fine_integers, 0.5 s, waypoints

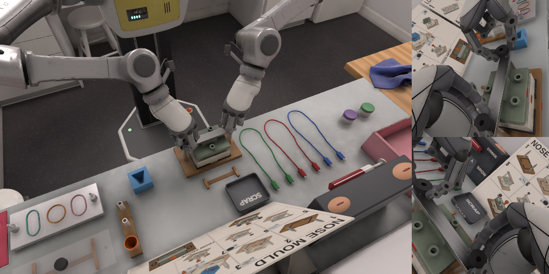R 592 -72 116, 0 0 -100, 92 40 0, 21, tips 15 31 134, 26 69 135, 6 67 135, -11 46 60. L 590 79 118, -1 1 -100, -63 77 1, 21, tips 15 -32 134, 26 -68 135, 7 -70 136, -11 -45 61. Base. Camera 1002 -200 716, -53 26 -81, 42 91 1
59161,-7191,11634,17248,26220,-5,2080,1537,3105,13394,2595,6863,13535,644,6747,13501,-1070,4603,5995,59010,7920,11766,10555,-29505,-129,2103,1545,-3154,13394,2607,-6779,13541,683,-6976,13612,-1095,-4528,6072,0,0,0

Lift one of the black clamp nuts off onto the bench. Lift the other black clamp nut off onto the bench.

59161,-7191,12234,15637,27247,50,611,1638,4402,13071,2465,6065,13303,631,6250,13294,-1067,4584,6021,59010,7920,12166,15692,-27190,-39,638,1605,-4368,13053,2485,-6086,13371,663,-5991,13239,-1093,-4601,6048,-22,-38,8
